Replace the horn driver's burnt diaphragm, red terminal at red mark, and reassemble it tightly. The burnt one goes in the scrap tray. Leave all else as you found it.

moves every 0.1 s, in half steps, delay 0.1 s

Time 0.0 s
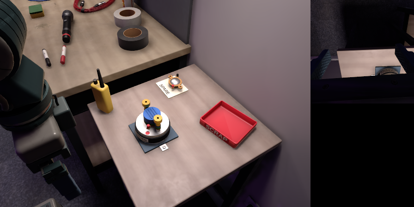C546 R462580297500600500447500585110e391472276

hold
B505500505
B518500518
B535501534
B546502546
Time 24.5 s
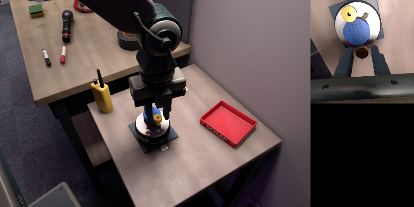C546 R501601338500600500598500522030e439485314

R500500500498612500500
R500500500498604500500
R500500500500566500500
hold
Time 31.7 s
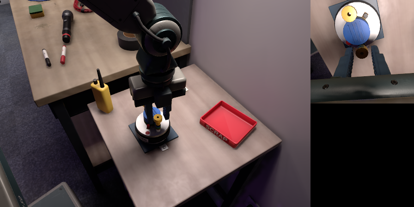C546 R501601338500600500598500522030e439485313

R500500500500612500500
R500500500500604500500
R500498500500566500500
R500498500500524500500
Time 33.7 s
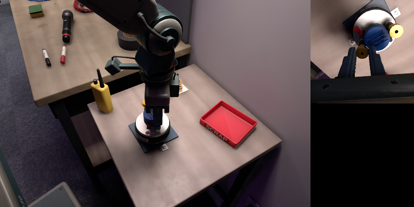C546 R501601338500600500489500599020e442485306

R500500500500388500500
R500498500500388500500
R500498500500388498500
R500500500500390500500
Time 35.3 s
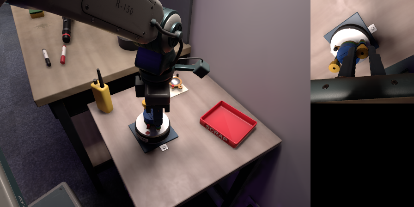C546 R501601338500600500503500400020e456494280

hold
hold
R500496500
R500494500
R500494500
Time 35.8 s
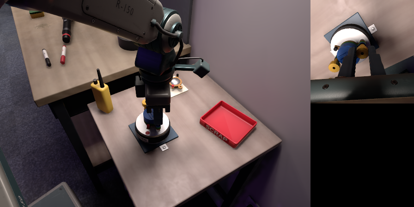C546 R501601338500600500503500400020e456494280

hold
hold
hold
R500486500
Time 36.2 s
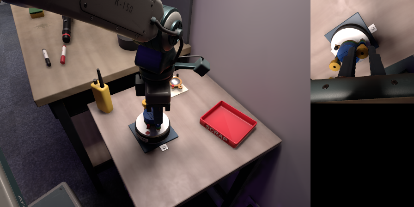C546 R501600338500600500503500400020e456493280

R498472498498504500500
R499468492498528500500
R502476484500556500500
R503492476500580502500
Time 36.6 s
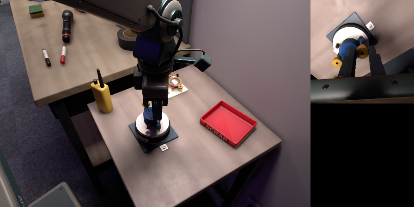C546 R501595337500600500489500401020e453491280

R501508472500594502500
R501518472500600500500
R502522470498600500500
R502524470498600500500
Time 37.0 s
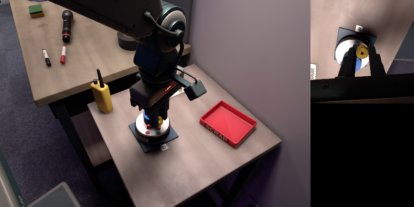C546 R501597331500600500429500430020e448487283

R501526472500600500500
R501526472500602500500e496498514
R502528470498602500500e501500512
R502532470498602500500
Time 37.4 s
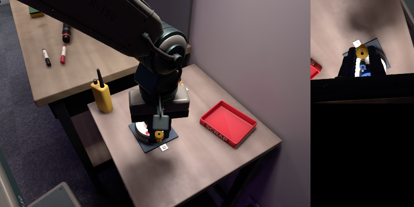C546 R501603325500600500400500497020e447486287

R501536472500598500500
R501544476500586500500
R500550480500570500500
R499544488500542500500
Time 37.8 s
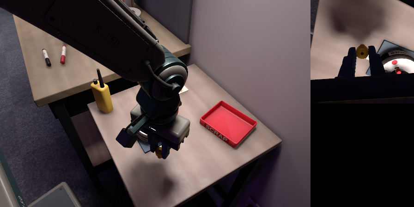C546 R502611319500600500420500560020e449487291

R499534494
R500518498
hold
hold
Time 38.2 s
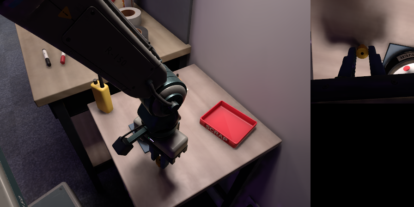C546 R502617318500600500428500569020e453490293

hold
R500504502
R500508500
R500510500500502498500
R500508500
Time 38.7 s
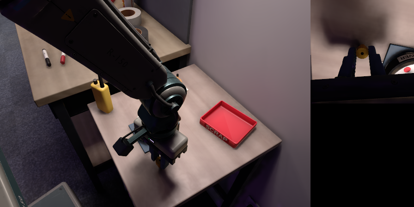C546 R502618318500600500428500569020e453491293

R500508500500500500500
R500500500500500500500
hold
hold
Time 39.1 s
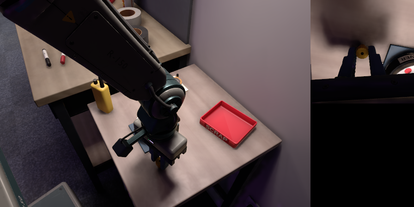C546 R502619318500600500428500570020e453491293

hold
hold
hold
R500500500500500500514
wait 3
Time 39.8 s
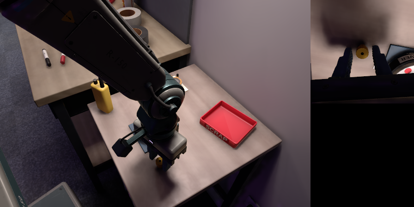C546 R502619318501600500428500570034e453491293

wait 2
R500482500
R500460502500504500500
R497436510500526500500
R493426521500552502500
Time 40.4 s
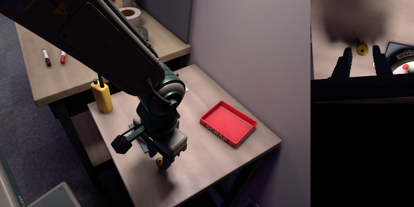C546 R502615318501600500429500571034e451489293

R490432533500576502500
R489448539500592500500
R489462541500600500500
R489470541500602500500
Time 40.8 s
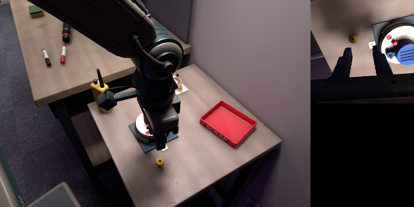C546 R500601325500600500473500596034e441483298

R489478541500602500500
R489482541500600500500
R489482541500600500500
R489482541500602500500
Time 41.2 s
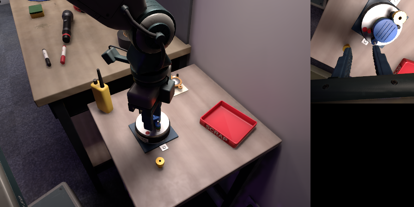C546 R497595334501600500553500585034e434481307

R489484541500602500500e487500523
R489486541500602500500
R489488539500602500500
R489492541500600500500
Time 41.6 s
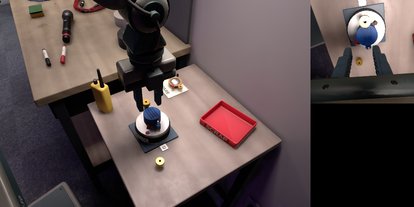C546 R495592342500600499594500535034e432481311

R489500539500592500500
R492508533500582500500
R493516521500558500500
R497522512500532500500
